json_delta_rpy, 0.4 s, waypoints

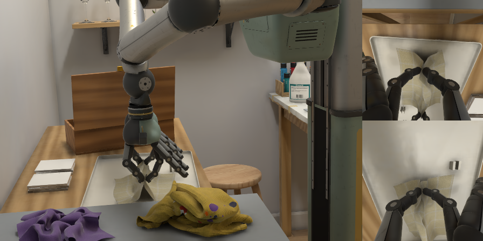R 444 -77 58, -1 -7 -100, -99 17 0, 0, tips 0 -11 146, 23 103 129, 0 7 145, -23 103 129. L 474 127 76, 1 1 -100, 98 -19 0, 1, tips 0 8 144, 23 -99 133, 0 -10 146, -23 -102 130. Base. Camera 665 1471 511, -21 -95 -22, -97 22 -5

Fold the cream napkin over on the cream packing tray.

{"right": {"position": {"x": -13.6, "y": 0.6, "z": 28.0}, "rotation": {"roll": 3.0, "pitch": -0.4, "yaw": 0.0}, "thumb": {"thumb_x": 0.0, "thumb_y": 3.7, "thumb_z": -1.6}, "index": {"index_x": 0.0, "index_y": -0.8, "index_z": 0.3}, "middle": {"middle_x": 0.0, "middle_y": -4.7, "middle_z": -1.9}, "ring": {"ring_x": 0.0, "ring_y": 0.4, "ring_z": -0.2}}, "left": {"position": {"x": -6.4, "y": 4.7, "z": 15.0}, "rotation": {"roll": 0.1, "pitch": 1.2, "yaw": 0.5}, "thumb": {"thumb_x": 0.0, "thumb_y": -2.6, "thumb_z": -0.6}, "index": {"index_x": 0.0, "index_y": -1.7, "index_z": -1.9}, "middle": {"middle_x": 0.0, "middle_y": 5.5, "middle_z": -2.0}, "ring": {"ring_x": 0.0, "ring_y": -1.9, "ring_z": -1.1}}}
